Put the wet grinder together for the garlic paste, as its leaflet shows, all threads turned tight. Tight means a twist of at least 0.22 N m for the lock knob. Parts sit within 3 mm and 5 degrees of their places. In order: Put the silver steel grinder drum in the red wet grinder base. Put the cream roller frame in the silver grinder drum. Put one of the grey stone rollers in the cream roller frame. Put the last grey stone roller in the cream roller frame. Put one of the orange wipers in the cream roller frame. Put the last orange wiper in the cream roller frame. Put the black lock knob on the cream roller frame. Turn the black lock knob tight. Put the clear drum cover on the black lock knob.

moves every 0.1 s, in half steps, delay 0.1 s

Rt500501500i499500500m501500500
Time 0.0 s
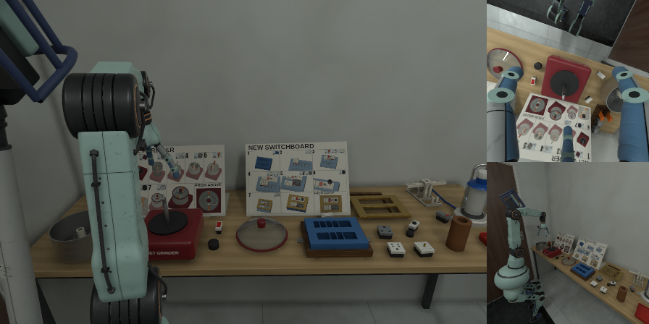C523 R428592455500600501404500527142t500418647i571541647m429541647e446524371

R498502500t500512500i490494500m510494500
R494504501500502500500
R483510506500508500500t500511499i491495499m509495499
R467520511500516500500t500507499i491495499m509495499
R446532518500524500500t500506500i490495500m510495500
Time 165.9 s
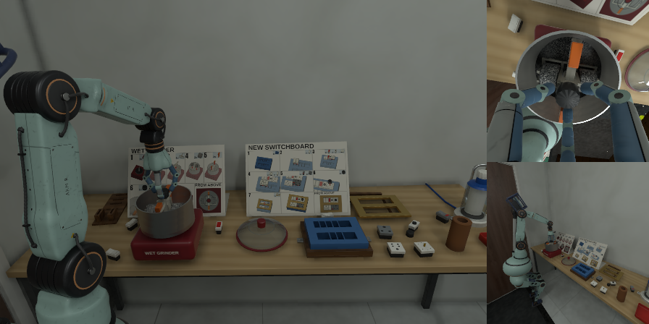C523 R425622482500600499596500473047t500468646i527516646m473516647e400525407

R502500498500394502500
R502500500500392502500
R500500500500390502500
R498500500500392502500
R500500500500392502500
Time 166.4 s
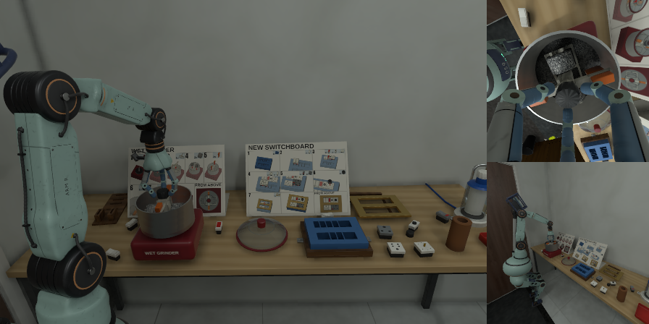C523 R425622482500600500572501570047t500468646i527516646m473516647e400525407

R500500500500392500500
R500500500500392500500
R500500500500392502500
R500500500500392502500
R500500500500392502500
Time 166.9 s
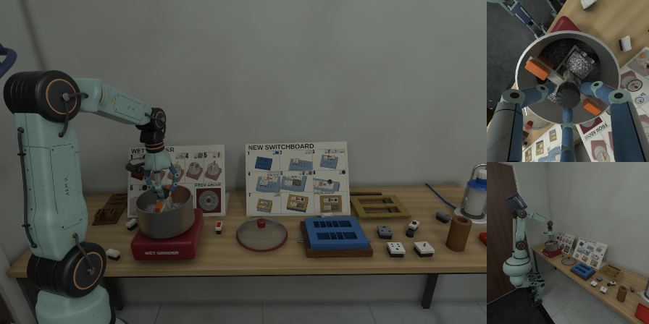C523 R426622481500600499477501597047t500468646i527516646m473516647e400525407

R500500500500390502500
R500500500502390502500
R500500500502392500500
R500500500500394500500
R500500500500394500500
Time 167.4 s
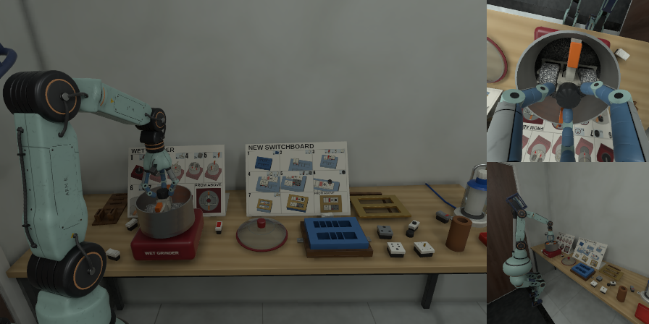C523 R426622481500600500405500530047t500468646i527516646m473516647e400525406

R500500500500390502500
R500500500500394502500
R500500500500402502500
R500500500500416500500
R500500500502432500500
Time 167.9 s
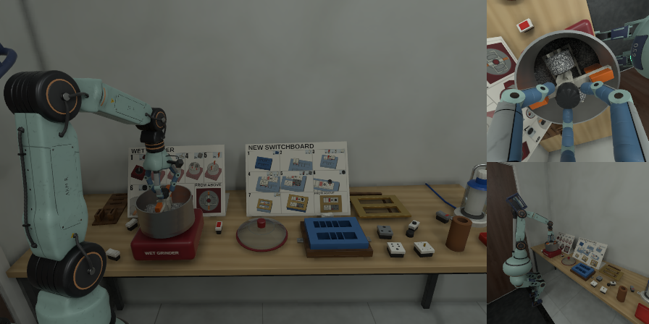C523 R426622481499600499422499438047t500468646i527516646m473516647e400526407

R500500500502450500500
R500500500500474500500
hold
hold
hold
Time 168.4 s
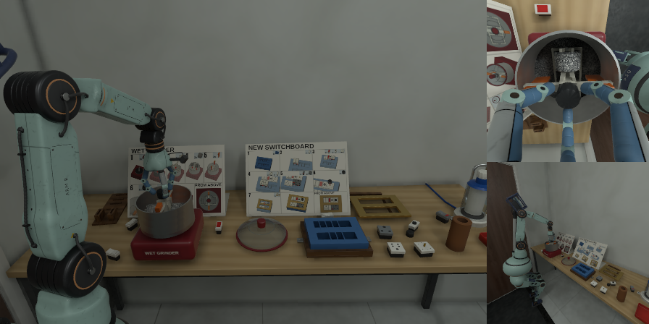C523 R425622482500600500445500417047t500468646i527516646m473516647e400525407

Rt500511500i490494500m510494500
Rt500512500
Rt500512500i490494500m511494500
R500500500500506500500t500504498i495497498m506497497
R500502500500526500500t500513493i483490490m519489489
R500502500500552500500t500523487i472484481m529483480
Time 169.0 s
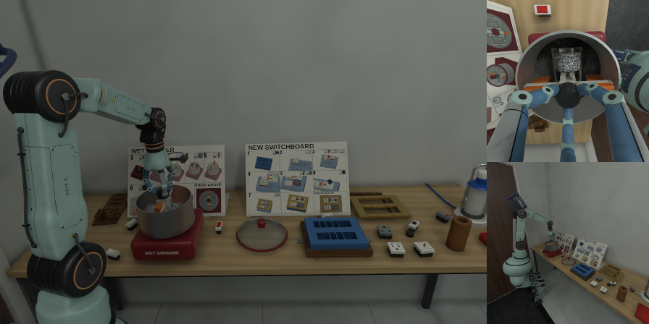C523 R425622482500600500443500418034t500476648i522513648m478513648e400525406

R500500500500580500500t500526486i468483478m531481478
R500500500500598500500t500525487i469483480m530481480
R500498500500608498500i469484480
R500498500498610498500
R500498500498608500500
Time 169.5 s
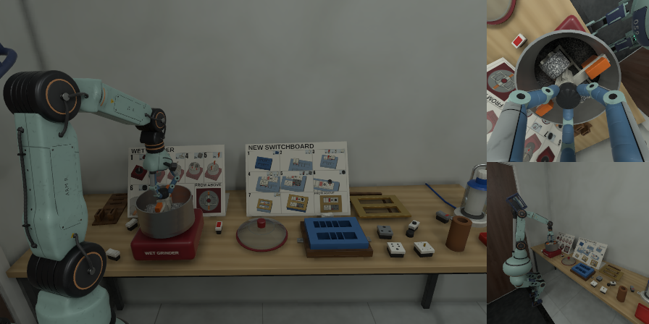C523 R425622482500600500402500481032t500477646i521512646m479512646e400525406

R500498500500606500500
R500498500500610498500
R500498500500608498500
R500498502500610498500
R500498502500608500500
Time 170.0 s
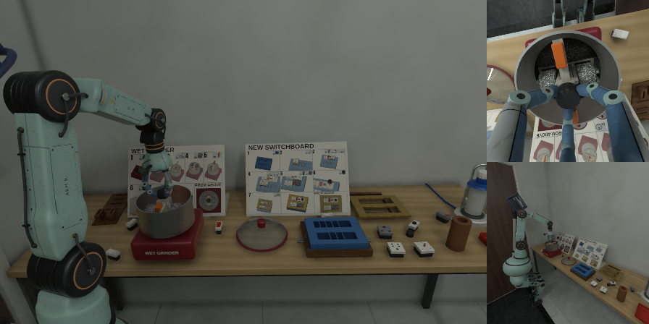C523 R425622481500600500434500575032t500477646i521512646m479512646e400525406

R500498502500606500500
R500498502498608498500
R500498502498608498500
R502498502500608500500
R502498500500610500500
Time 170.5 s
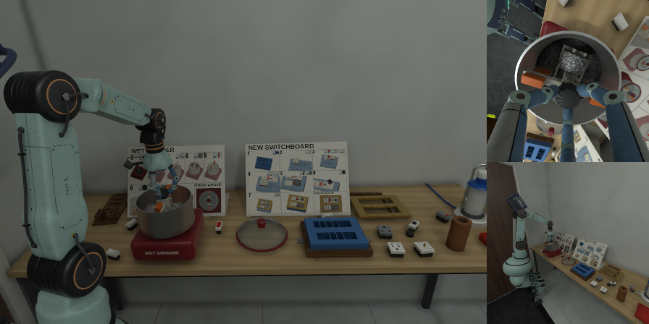C523 R425622481500600499530501595032t500476646i521512646m479512646e400526407

R502498500500608498500
R502498502500606498500
R502498500500608498500
R502498500500608498500
R502498500500608500500
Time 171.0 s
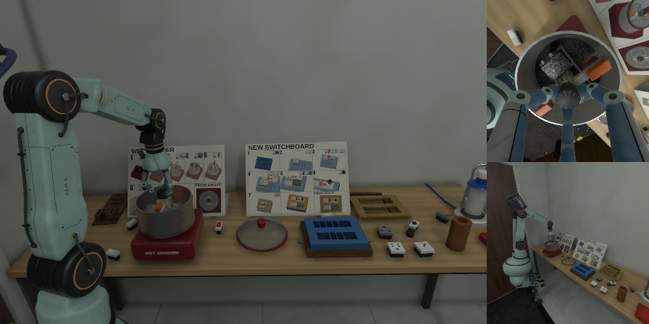C523 R425622482500600500598500522032t500476646i521512646m479512646e400525407

R502498500500608500500
R502498500498608498500
R502498500498610498500
R502498500500608498500
R502498500500596498500
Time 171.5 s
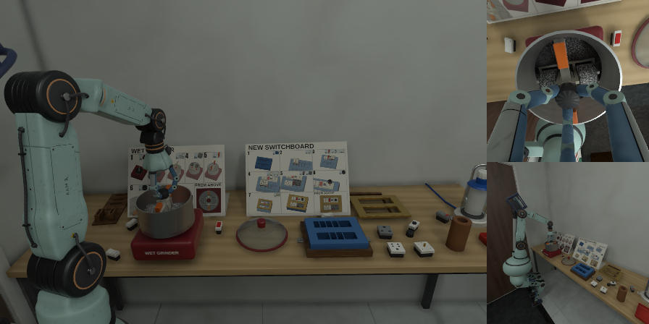C523 R425622482500600499568500427032t500476646i521512646m479512646e400526407

R500498500500584500500
R500498500500568500500
R500498500500548500500
R500498500500526500500
hold
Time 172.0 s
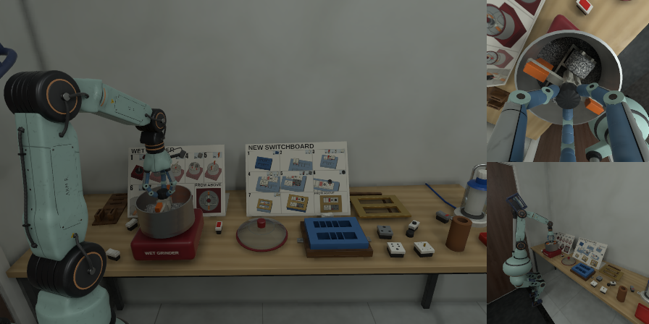C523 R425622482499600500503500400032t500477646i521512646m479512646e400526407

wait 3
R500496500
hold
hold
Rt500513495i483491492m517490492
Rt500499500i499500500m501500500
Rt500498500i502501500m498501500
R500498500500496500500t500496500i503502500m497502500
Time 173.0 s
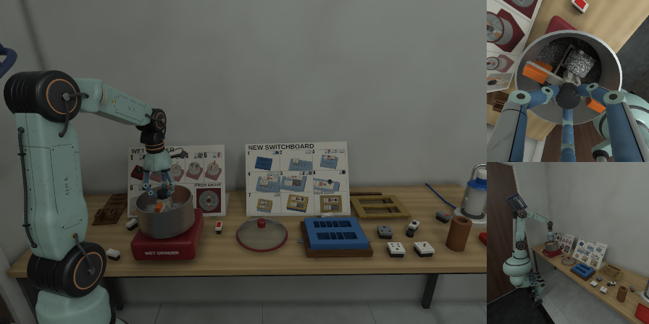C523 R425622482499600500499500400034t500476646i521513646m478513647e400526407

R500498500500474500500t500495499i504502499m496502499
R500498498500446500500t500495500i505502500m496502499
R500500498500420500500i503502500m498502500
R500502500500400500500m499501500
R500502500500394502500
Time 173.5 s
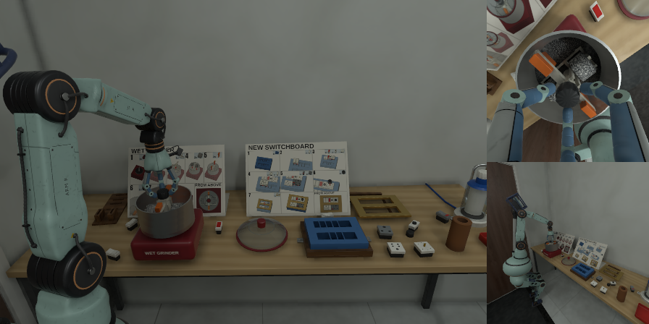C523 R425622482500600500538500407046t500469646i527515646m473515646e400525406

R500500500500390502500
R500500500500388502500
R500500500500390502500
R500500500500390500500
R500500500500390500500
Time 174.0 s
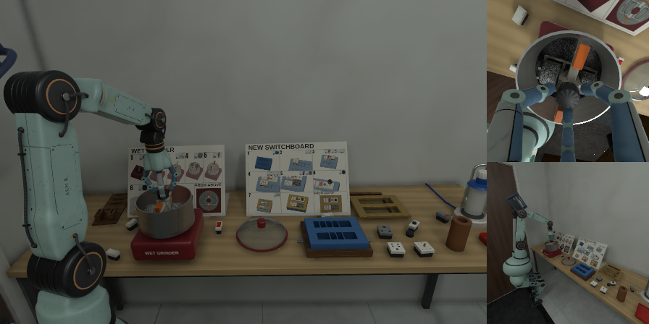C523 R425622482500600499599500486046t500469646i527516646m473516646e400526407

R500500500500388502500
R500500500500390502500
R500500500500390502500
R500500500500390502500
R500500500500392502500
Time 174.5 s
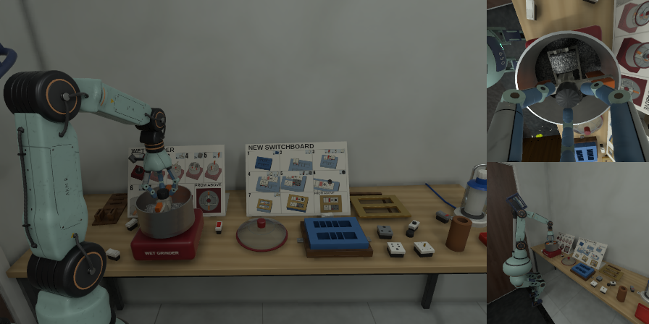C523 R425622482500600499560501580046t500469646i527516646m473516646e400525407

R500500500500390502500
R500500500500388502500
R500500500502392500500
R500500500502390500500
R500500500500392502500
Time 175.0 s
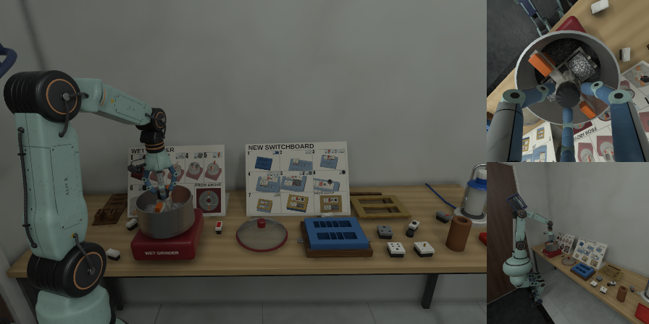C523 R425622482500600500461500592046t500469646i527516646m473516646e400525406

R500500500500400502500
R500500500500414500500
R500500500500432500500
R500500500500452500500
R500500500500474500500
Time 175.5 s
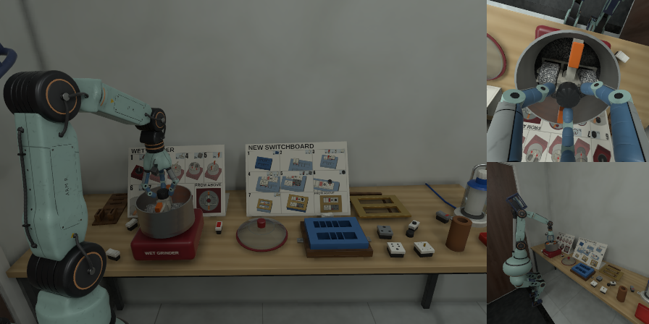C523 R425622482500600500404500529046t500469646i527516646m473516646e400526407

hold
hold
hold
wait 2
R500502500
hold
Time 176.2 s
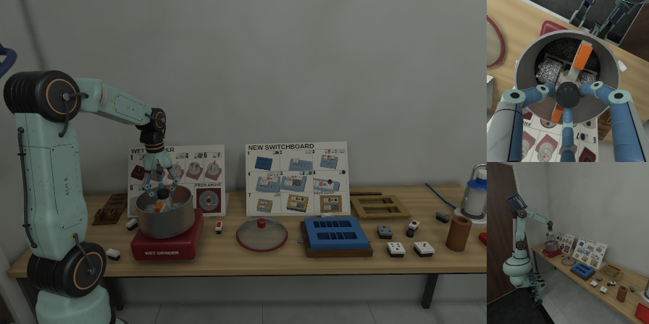C523 R425622482500600500402500518046t500469646i527516646m473516646e400525407

hold
hold
Rt500511500i491494500m510494500
hold
Rt500512500i490494500m510494500
R500500500500504500500t500505498i495497497m506497497
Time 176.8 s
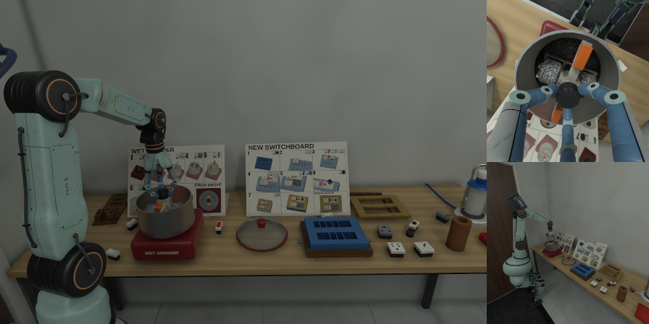C523 R425622482500600500402500518036t500475648i523513647m477513648e400526407

R500502500500526500500t500514493i482490490m518489490
R500502500500554500500t500523487i471483481m529483481
R500500500500580500500t500526486i468482479m531481479
R500500500500598498500
R500498500500608498500i469483480m530482480
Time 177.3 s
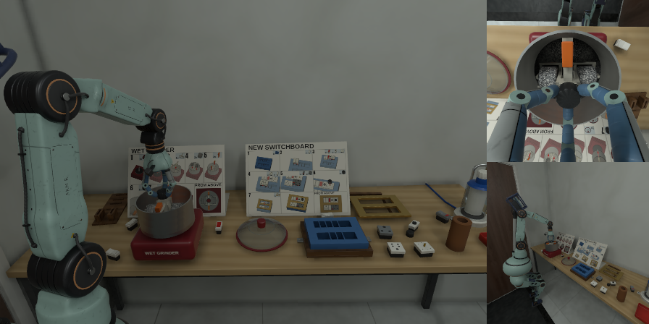C523 R426622482500600500421500562033t500476646i522513646m479513646e400526407

R500498500500608500500t500524487
R500498500500610500500
R500498502498608498500
R500498502498608498500
R500498502500610498500
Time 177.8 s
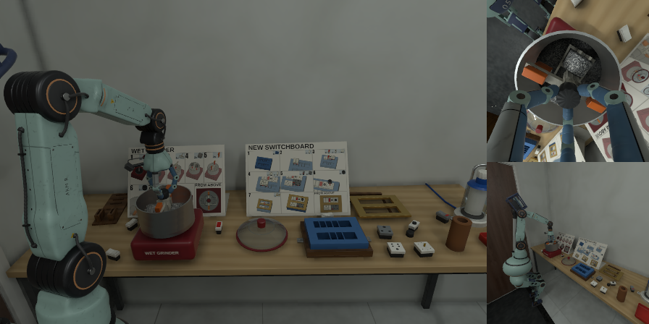C523 R425622481500600499513501599033t500476646i522513646m479512646e400526407

R500498500500610498500
R500498500500608500500
R502498502500608500500
R502498500500608498500i471483481
R500498500500610498500
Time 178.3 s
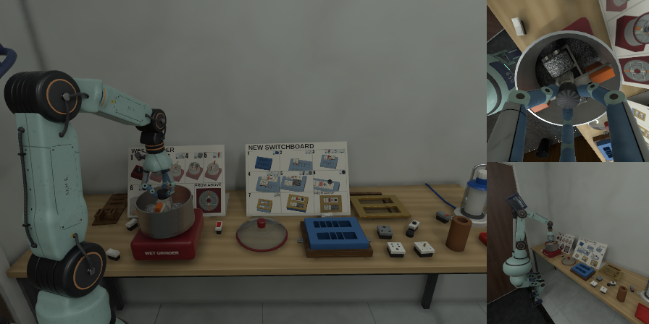C523 R425623481500600499592501539033t500476646i521512646m479512646e400526407

R500498502500606498500
R502498502500596498500
R502498500500586500500i467489482m527477480
R502498500500568500500i466493482m523473480
R502498502500550498500i464496482m520471481
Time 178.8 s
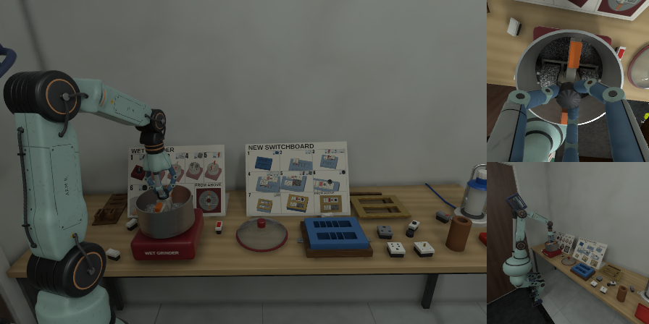C523 R425623481499600500588500452033t500476646i525504645m486519645e400526407

R504498501500528498500i463499482m519469481
Ri465501483m519466480
R499496496500504500500i467504484m519464479
hold
Ri466506485m518462479
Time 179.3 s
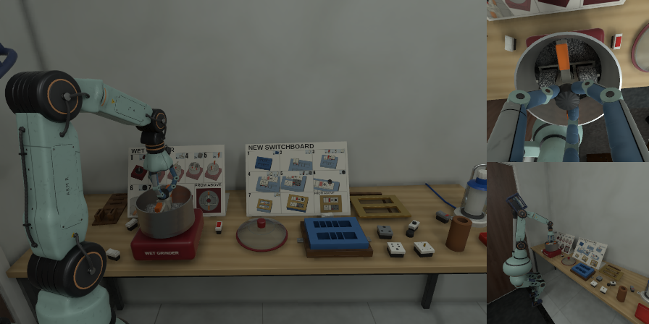C523 R426623482500600500578500437031t500477646i522502644m484520646e400526407

R499498496500504500500
R499498496500518500500t501525487i466507485m517460478
R497498496500532500500t501525487i467508485
R497498496500526500500
Rt501525487i467508485
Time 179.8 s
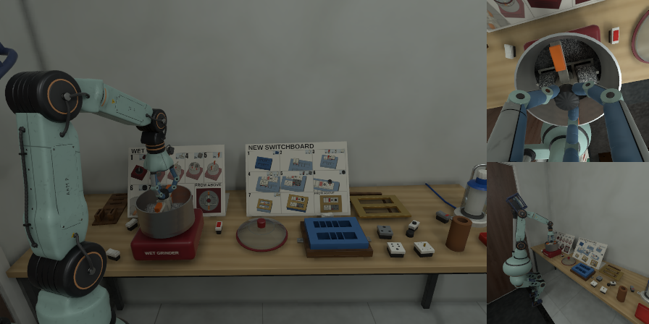C523 R426623482500600500569500428031t500477646i520505645m484521646e400526407

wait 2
Rt501513495i482502494m511477491
R497496494t500501500i500499500m501500500
Rt500498500i502501500m498501500
R497496496498502500500t500496500i503503500m496502500
R498492498t500490499i508509500m488503500
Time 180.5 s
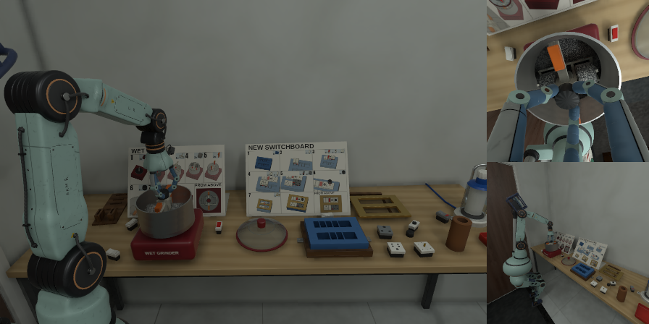C523 R426622482500600500567500426035t500474647i524504645m484522646e400525407

R500486498t500487500i510511501m486500501
R500470500t500492500i508512501m489497501
R502454502i503507501
R514454500m497497500
R533464502
